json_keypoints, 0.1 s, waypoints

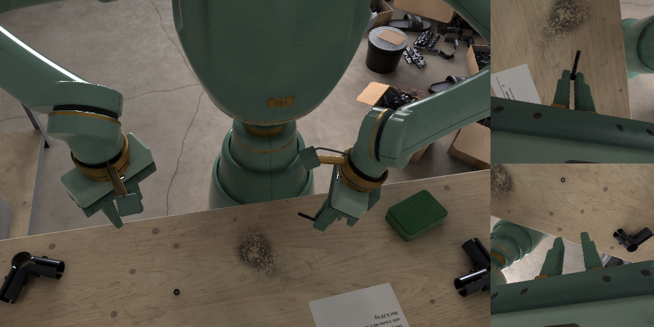R 444 -305 176, -1 0 -100, 56 -83 -1, 26. L 457 4 87, 1 -33 -95, -90 41 -15, 8. Camera 832 -185 759, -61 10 -79, 16 99 -1
{"right": {"points": [444.7, -305.6, 296.4, 430.8, -285.9, 176.5, 456.8, -324.4, 176.2]}, "left": {"points": [456.5, 43.6, 200.4, 444.5, 10.2, 84.9, 469.9, -1.5, 89.1]}}

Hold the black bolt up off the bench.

{"right": {"points": [465.5, -288.7, 251.9, 447.4, -272.9, 132.0, 483.6, -302.1, 131.7]}, "left": {"points": [454.3, 42.3, 209.2, 445.2, -19.0, 105.9, 465.0, -23.4, 108.8]}}
